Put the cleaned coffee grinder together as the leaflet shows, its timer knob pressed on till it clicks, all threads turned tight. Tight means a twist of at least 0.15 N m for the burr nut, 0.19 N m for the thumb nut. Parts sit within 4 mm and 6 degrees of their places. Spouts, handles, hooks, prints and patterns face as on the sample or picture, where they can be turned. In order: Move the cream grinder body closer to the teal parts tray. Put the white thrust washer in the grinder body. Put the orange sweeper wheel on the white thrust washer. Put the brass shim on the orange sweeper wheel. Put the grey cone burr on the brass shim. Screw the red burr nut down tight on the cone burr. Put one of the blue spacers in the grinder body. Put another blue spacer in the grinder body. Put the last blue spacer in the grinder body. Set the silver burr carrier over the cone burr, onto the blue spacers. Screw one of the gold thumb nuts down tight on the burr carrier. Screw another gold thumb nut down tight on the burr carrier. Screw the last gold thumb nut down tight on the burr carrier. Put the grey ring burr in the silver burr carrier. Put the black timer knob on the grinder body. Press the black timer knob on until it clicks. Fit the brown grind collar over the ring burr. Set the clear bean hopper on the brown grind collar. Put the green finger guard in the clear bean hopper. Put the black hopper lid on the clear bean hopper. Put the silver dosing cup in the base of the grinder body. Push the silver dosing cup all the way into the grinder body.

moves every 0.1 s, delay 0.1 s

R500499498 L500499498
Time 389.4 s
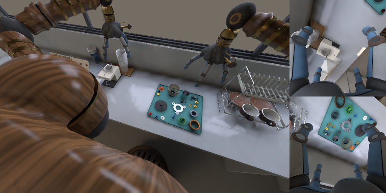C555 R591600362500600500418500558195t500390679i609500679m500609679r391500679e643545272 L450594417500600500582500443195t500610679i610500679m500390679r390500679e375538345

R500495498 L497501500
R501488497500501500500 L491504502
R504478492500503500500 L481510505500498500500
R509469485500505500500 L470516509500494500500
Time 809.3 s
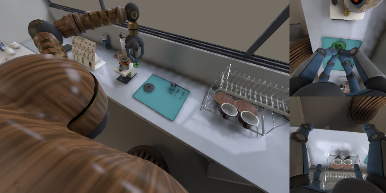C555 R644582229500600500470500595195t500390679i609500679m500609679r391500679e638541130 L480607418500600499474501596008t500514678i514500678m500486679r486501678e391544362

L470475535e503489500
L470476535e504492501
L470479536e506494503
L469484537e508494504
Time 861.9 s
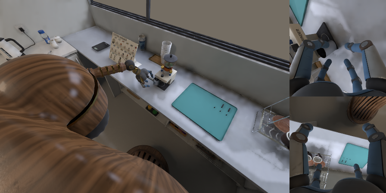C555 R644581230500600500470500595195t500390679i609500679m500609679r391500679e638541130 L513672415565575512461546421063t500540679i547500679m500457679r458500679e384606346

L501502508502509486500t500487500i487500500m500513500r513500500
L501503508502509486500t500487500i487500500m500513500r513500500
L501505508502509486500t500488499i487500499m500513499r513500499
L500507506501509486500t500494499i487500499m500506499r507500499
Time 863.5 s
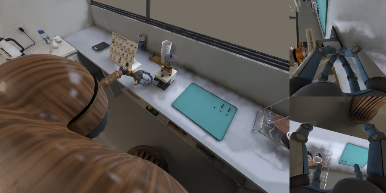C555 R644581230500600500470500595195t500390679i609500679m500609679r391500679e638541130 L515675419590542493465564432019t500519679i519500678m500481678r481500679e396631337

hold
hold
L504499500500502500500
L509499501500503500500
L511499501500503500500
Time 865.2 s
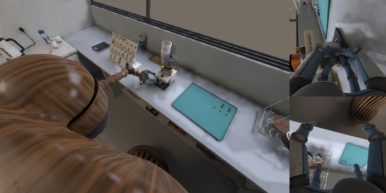C555 R644581230500600500470500595195t500390679i609500679m500609679r391500679e638541130 L529675419590542489462564433019t500519679i520500679m500480678r480500679e404631344

L507499498e505501503
L504499499e504500503
L501499499e503500502
Le502500502
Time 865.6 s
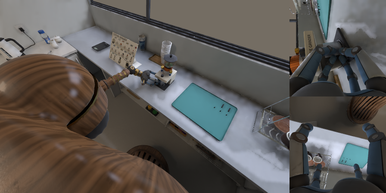C555 R644582230500600500470500595195t500390679i609500679m500609679r391500679e638541130 L532676418590542489462564433019t500519679i519500678m500480678r480500679e405631345

hold
Li501500501
hold
L499499499
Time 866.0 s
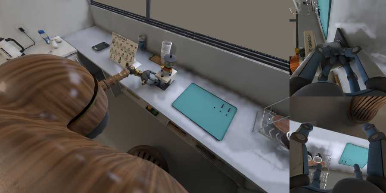C555 R644581230500600500470500595195t500390679i609500679m500609679r391500679e638541130 L532675418590542489462564433019t500519679i520500679m500480678r480500679e405631345

L493500500
L486500501
L474499503
L465497504
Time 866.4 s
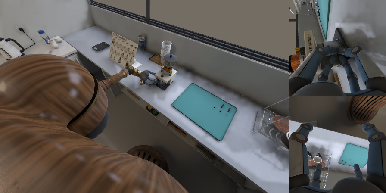C555 R644582229500600500470500595195t500390679i609500679m500609679r391500679e637541130 L526676419590542489462564433019t500519679i520500679m500480678r480500679e402631342

L463490504500501501500e483491495
L466481503500501502500t500503499i502500499m500497500r497500500e481484500
L475471502501500507500t500508499i508500499m500492500r492500500e477472506
L485463501502500512500t500513500i513500500m500487500r487500500
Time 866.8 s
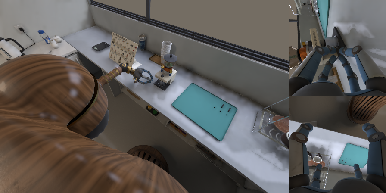C555 R644581229500600500470500595195t500390679i609500679m500609679r391500679e638541130 L512668421588546489459563434026t500523678i522500678m500478678r478500679e393624341

L491459501502501515500t500516501i517500501m500483501r483500501
L493461500502501515500t500517501i518500501m500482501r482500501e486448524
L496470500502500514500r487500500
L497480500501500512500i507500500
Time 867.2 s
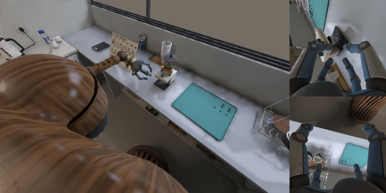C555 R644581230500600500470500595195t500390679i609500679m500609679r391500679e638541130 L508653421575565491445554436065t500543679i542500679m500458679r458500679e386602350

L498490499501500507500
hold
hold
hold
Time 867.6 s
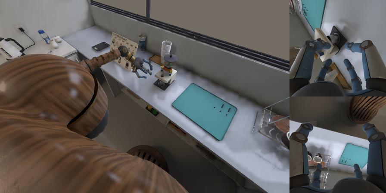C555 R644581230500600500470500595195t500390679i609500679m500609679r391500679e638541130 L507651421571570492442551436069t500544679i545500679m500456679r455500679e385597352

L497494497t500505500i505500500m500495500r495500500
L494487493t500510500i510500500m500490500r490500500
L491479489t500514500i514500500m500486500r486500500
L488473486e486484493
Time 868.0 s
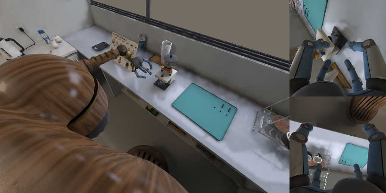C555 R644581229500600500470500595195t500390679i609500679m500609679r391500679e638541130 L505645419571570492442551436088t500555679i554500679m500447679r446500679e382595350

L486470484499501500500
L486470485
L490477488
L493485492
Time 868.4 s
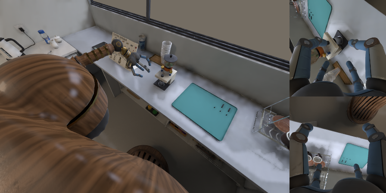C555 R644581230500600500470500595195t500390679i609500679m500609679r391500679e638541130 L500634413571570491442550436099t500560679i559500679m500441679r440500679e376589346

L497493496
hold
L500499499
hold
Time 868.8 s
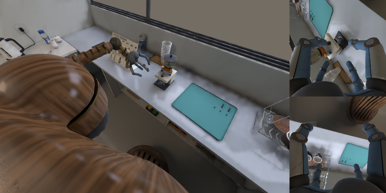C555 R644581230500600500470500595195t500390679i609500679m500609679r391500679e638541130 L499632412571570491442550436099t500560679i560500679m500441679r440500679e376589345

hold
hold
hold
hold
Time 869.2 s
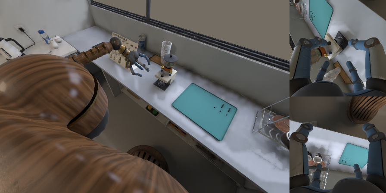C555 R644581230500600500470500595195t500390679i609500679m500609679r391500679e638541130 L499632412571570491442550436099t500560679i560500679m500441679r440500679e376589345

hold
hold
hold
hold
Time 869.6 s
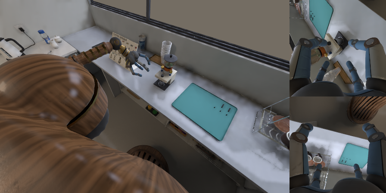C555 R644581230500600500470500595195t500390679i609500679m500609679r391500679e638541130 L499632412571570491442550436099t500560679i560500679m500441679r440500679e376589345

done
